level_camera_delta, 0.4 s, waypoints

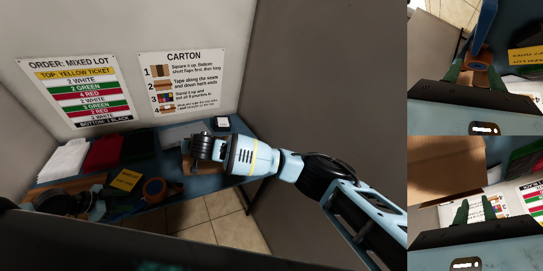R -49 428 427, -22 66 72, -97 -9 -21, 30. L -304 549 234, 53 77 37, -57 0 82, 58. Base. Head 9 41. Camera 649, 0 66 75, 100 0 0

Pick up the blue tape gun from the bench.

R500500500 L507578500 B500500500 E501500
